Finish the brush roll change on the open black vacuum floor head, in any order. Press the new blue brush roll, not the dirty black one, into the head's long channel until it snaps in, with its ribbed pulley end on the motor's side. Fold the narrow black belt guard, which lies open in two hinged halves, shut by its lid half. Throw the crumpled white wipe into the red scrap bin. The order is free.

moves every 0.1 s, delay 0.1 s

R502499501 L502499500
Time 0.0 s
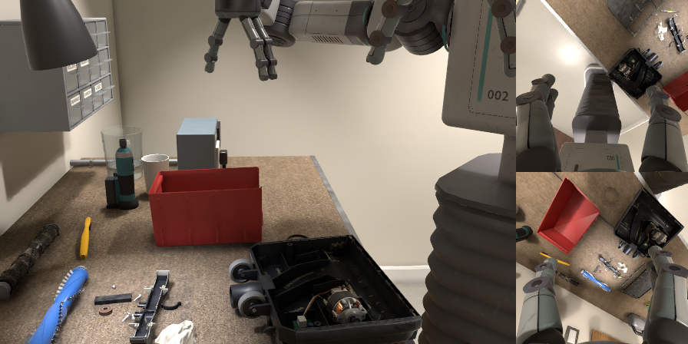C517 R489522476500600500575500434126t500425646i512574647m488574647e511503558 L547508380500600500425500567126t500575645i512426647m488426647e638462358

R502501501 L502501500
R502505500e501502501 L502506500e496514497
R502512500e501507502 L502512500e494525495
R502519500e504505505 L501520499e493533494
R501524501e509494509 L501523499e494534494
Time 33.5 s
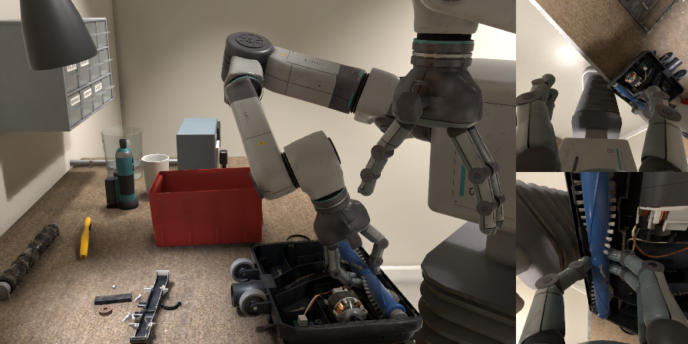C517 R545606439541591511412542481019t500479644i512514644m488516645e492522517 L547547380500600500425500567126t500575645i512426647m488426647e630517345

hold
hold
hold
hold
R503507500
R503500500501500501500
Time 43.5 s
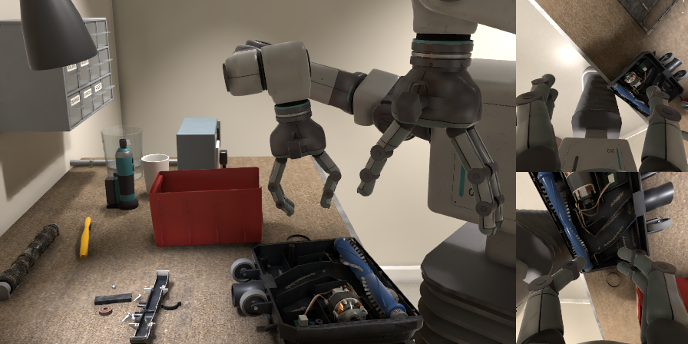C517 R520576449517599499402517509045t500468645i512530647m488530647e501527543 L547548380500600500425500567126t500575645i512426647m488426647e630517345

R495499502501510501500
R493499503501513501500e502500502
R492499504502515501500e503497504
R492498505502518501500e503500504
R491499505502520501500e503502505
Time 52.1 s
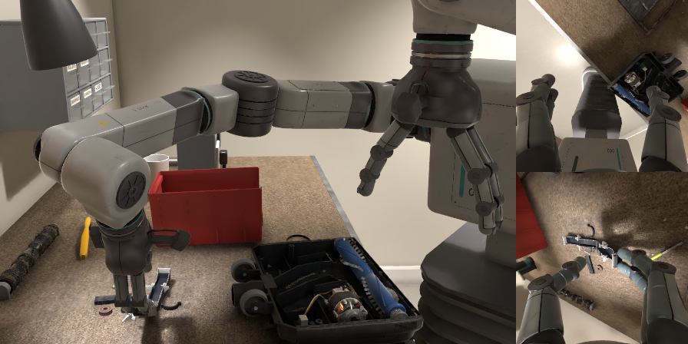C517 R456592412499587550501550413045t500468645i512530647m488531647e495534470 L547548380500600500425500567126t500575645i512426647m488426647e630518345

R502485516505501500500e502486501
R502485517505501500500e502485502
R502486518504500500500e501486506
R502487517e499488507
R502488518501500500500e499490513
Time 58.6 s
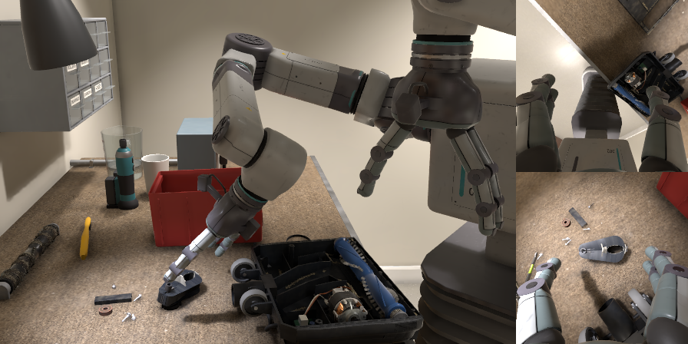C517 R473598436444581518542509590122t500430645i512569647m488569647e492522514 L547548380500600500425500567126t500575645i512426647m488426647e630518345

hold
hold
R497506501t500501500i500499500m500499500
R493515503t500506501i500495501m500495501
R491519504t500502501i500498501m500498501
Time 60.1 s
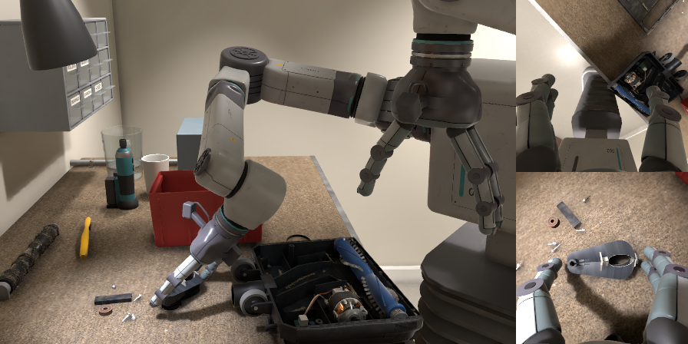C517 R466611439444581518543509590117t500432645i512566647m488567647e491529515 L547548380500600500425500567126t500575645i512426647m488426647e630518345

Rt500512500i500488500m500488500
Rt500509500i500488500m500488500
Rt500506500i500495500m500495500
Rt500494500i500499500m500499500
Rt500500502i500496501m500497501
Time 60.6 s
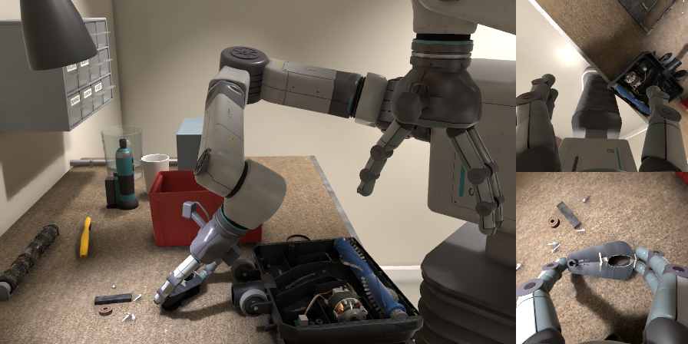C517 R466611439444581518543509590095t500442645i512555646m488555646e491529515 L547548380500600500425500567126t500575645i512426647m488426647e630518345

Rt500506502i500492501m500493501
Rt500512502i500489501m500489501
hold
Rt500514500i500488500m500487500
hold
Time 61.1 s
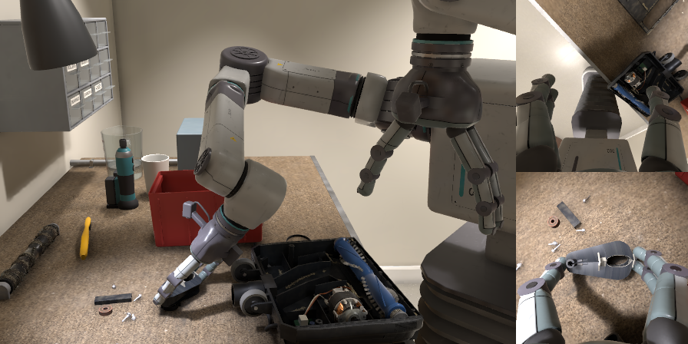C517 R466611439444581518543509590093t500441647i512552647m488552647e491529515 L547548380500600500425500567126t500575645i512426647m488426647e630518345

Rt500514500
R501497500
R500490500499500498500
R499483500498500495500
R497482501497500489500
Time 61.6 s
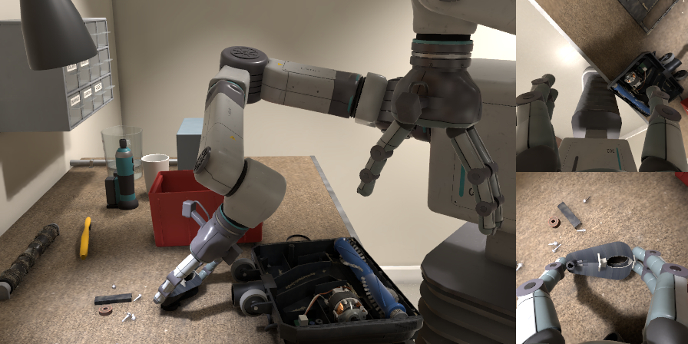C517 R466609438445582518543509590091t500442646i512550647m488552647e491529518 L547548380500600500425500567126t500575645i512426647m488426647e630518345

R496486501496500484500
R494489501495500481500
R494491500495499481500
R494493500496499481500
R495494500496500481500
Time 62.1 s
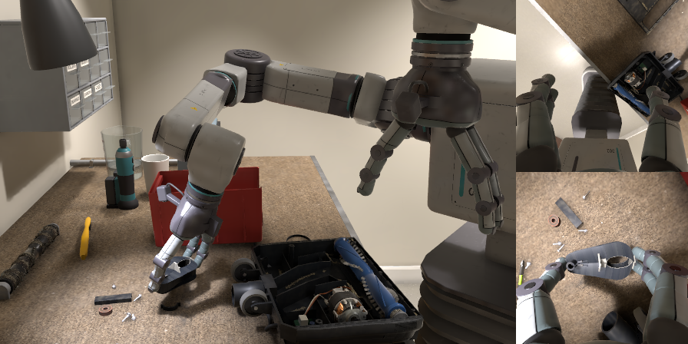C517 R463603438472595511544502590091t500442646i512550647m488552647e492531524 L547548380500600500425500567126t500575645i512426647m488426647e630518345

R495495501495500481500
R494495501495499481500
R494496501495499481500
R495497500495500481500
R495499500495500481500
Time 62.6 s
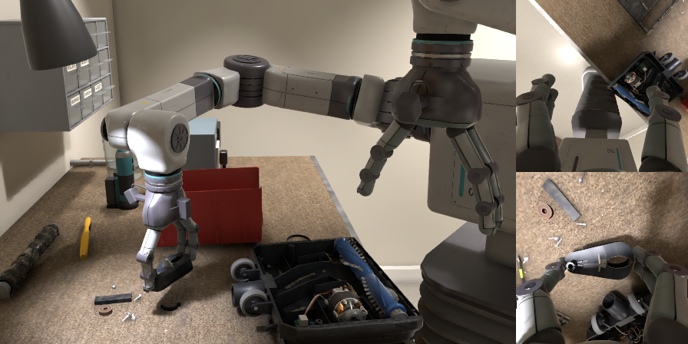C517 R460602438507600504542494590091t500442646i512550647m488552647e491535523 L547548380500600500425500567126t500575645i512426647m488426647e630518345

R495500500495500482500
R495500501495499482500
R496500501496499481500
R496501501496500481500
R496502500495500482500e495509476
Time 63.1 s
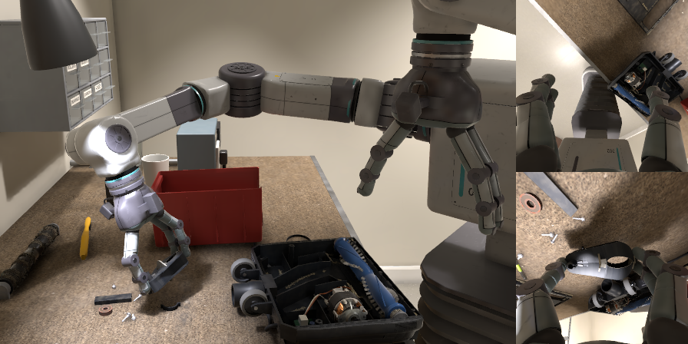C517 R458602438541591497538486592091t500442646i512550647m488552647e489539516 L547548380500600500425500567126t500575645i512426647m488426647e630518345

R496502500495500482500
R496502500495499481500
R496504501496499481500
R496505501496500483500
R498507500497500487500
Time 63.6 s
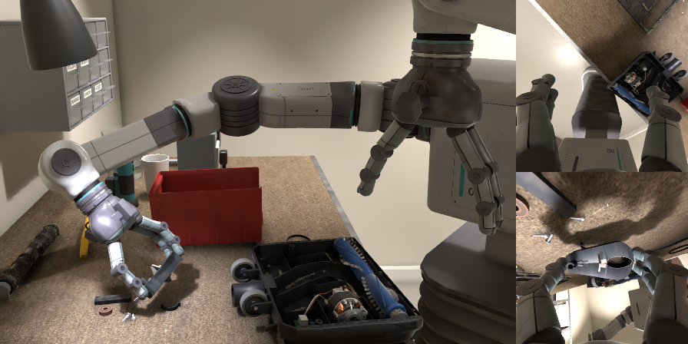C517 R455604438569572491532481593091t500442646i512549647m488552647e488548501 L547548380500600500425500567126t500575645i512426647m488426647e630518345

R501508500498500492500
R502505500
hold
hold
hold
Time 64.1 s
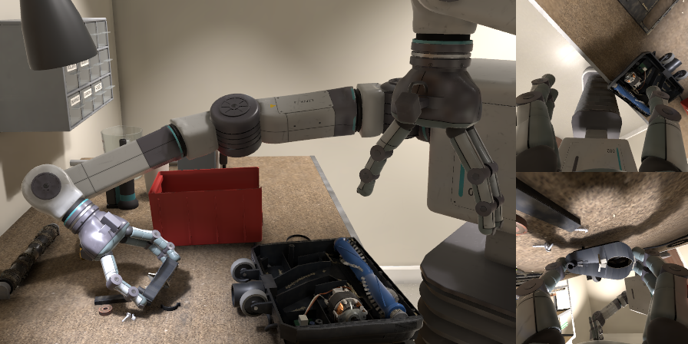C517 R455607438576564489530481593091t500442646i512549647m488552647e489552496 L547548380500600500425500567126t500575645i512426647m488426647e630518345

hold
hold
R503498501
R504498501
hold
hold
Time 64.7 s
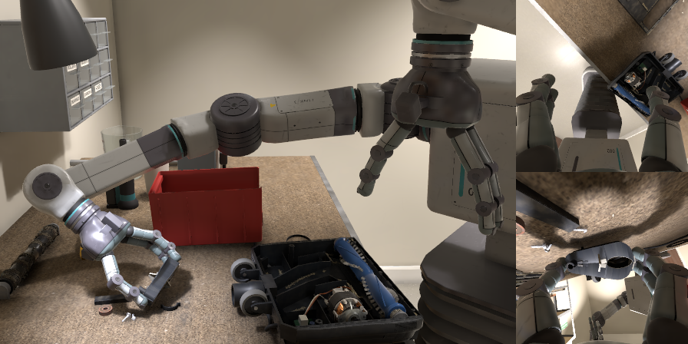C517 R455607438576564489530480593091t500442646i512549647m488552647e489552497 L547548380500600500425500567126t500575645i512426647m488426647e630518345

hold
R503500504498502498500t500512501i500493500m500490500
R504501509496504496500t500510501i500494500m500491500
R504503512496505495500t500509501i500495500m500492500
R504502510496504495500i500496500
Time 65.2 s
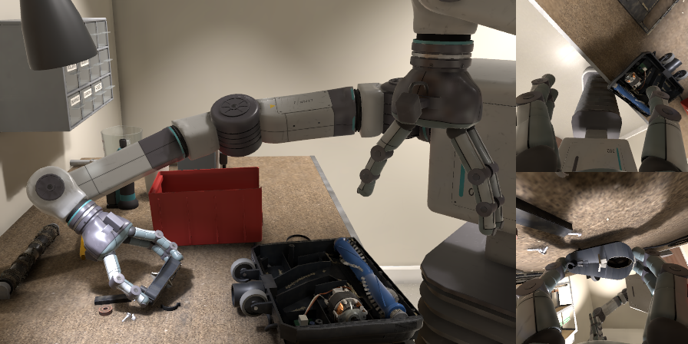C517 R455608441578560483533483593092t500442646i512550647m488552647e489554501 L547548380500600500425500567126t500575645i512426647m488426647e630518345

R503503507t500508501
R501503504m500492500
R500503501500499499500t500507501i500496500
R500502501500497499500e500504478
R501501500501497499500e499497476
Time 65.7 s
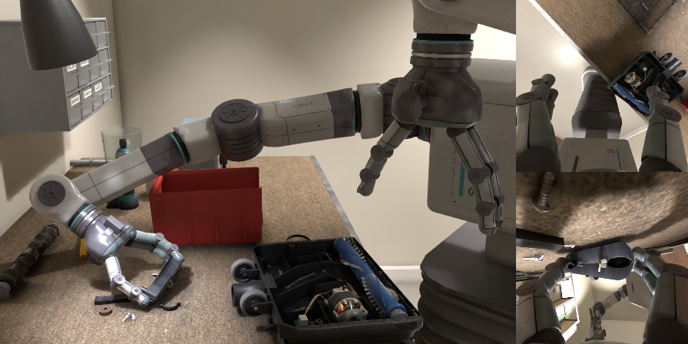C517 R455611443581556482533483593092t500442646i512550647m488553647e489556499 L547548380500600500425500567126t500575645i512426647m488426647e630518345

R499500501501498500500i500497500m500493500e499493477
R499500502e499495482
R500499501500499501500m500492500
hold
hold
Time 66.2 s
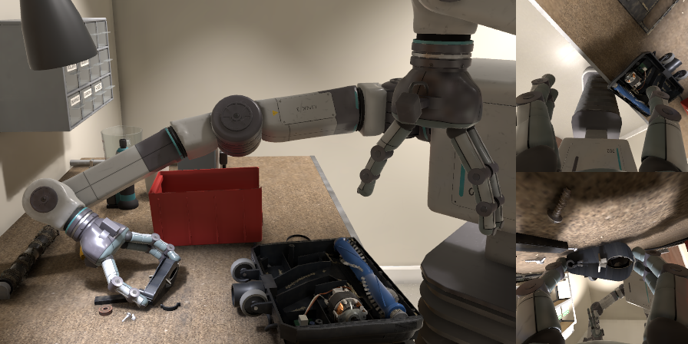C517 R454611443581556484530482594092t500442646i512550647m488553646e489552493 L547548380500600500425500567126t500575645i512426647m488426647e630518345

Rt500506501m500492501
Rt500503500i500499500m500497500
Rt500501500i500501500m500501500
Rt500499500
Rt500498500i500502500m500501500
Rt500497500i500502500m500502500
Rt500496500i500504500m500504500
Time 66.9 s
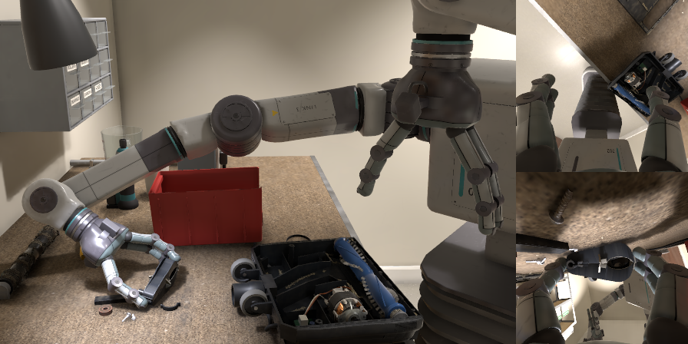C517 R454611443581556484530482594096t500440646i512552647m488556646e489552493 L547548380500600500425500567126t500575645i512426647m488426647e630518345

Rt500492500i500512500m500509501
Rt500494500i500512500m500509501
Rt500497500
Rm500501500
Rt500501500
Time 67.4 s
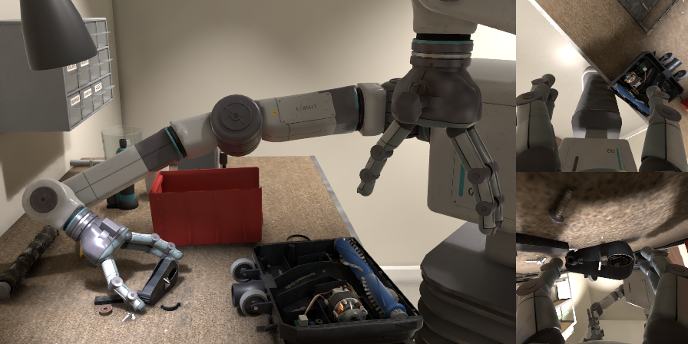C517 R454611443581556484530483594115t500433646i512565647m488565647e489552493 L547548380500600500425500567126t500575645i512426647m488426647e630518345

hold
R502490501501500502500
R501479501501500505500
R500470501502500508500e499480516
R500466501503500510500e500482519
R501464503504501513500e500479524
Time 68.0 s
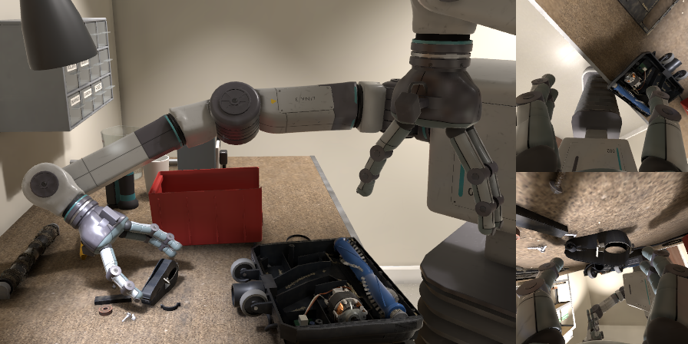C517 R453603443576563485532483593114t500434646i512565647m488565647e488543501 L547548380500600500425500567126t500575645i512426647m488426647e630518345

R503463505504501515500e503477530
R505463507504500517500e505478531
R506467507504500516500
R506470505504500514500
R505478504504500511500
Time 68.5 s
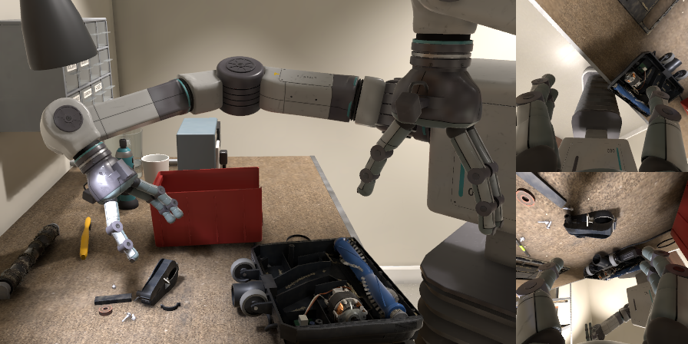C517 R453586446556582489537487592114t500434646i512565647m488565647e490532518 L547548380500600500425500567126t500575645i512426647m488426647e630518345

R503487503502500506500
R502494501
hold
hold
hold
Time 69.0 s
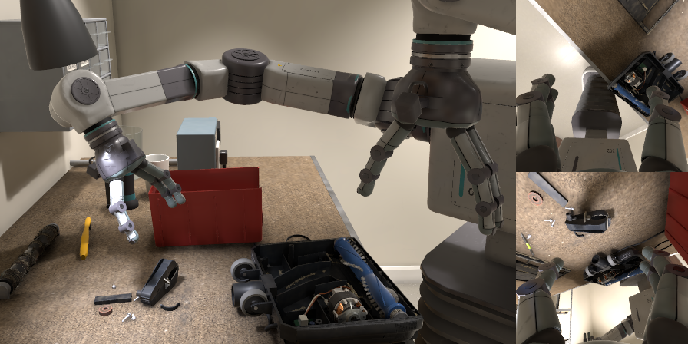C517 R454582447550586491538487592114t500434646i512565647m488565647e491531520 L547548380500600500425500567126t500575645i512426647m488426647e630518345

hold
hold
hold
hold
hold
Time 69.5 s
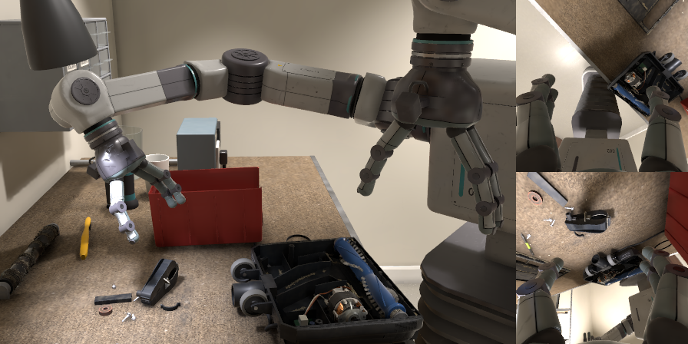C517 R454582447550586491538487592114t500434646i512565647m488565647e491531520 L547548380500600500425500567126t500575645i512426647m488426647e630518345

hold
hold
hold
hold
hold
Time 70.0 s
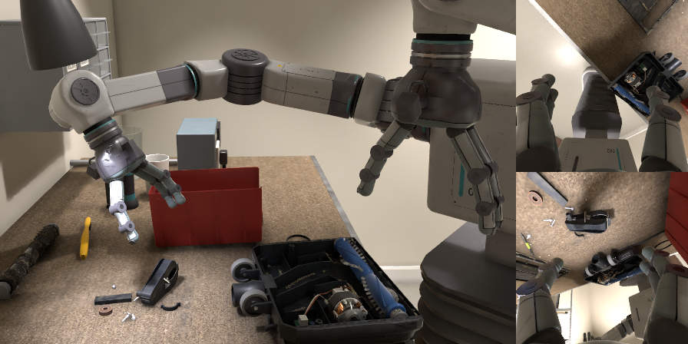C517 R454582447550586491538487592114t500434646i512565647m488565647e491531520 L547548380500600500425500567126t500575645i512426647m488426647e630518345

done
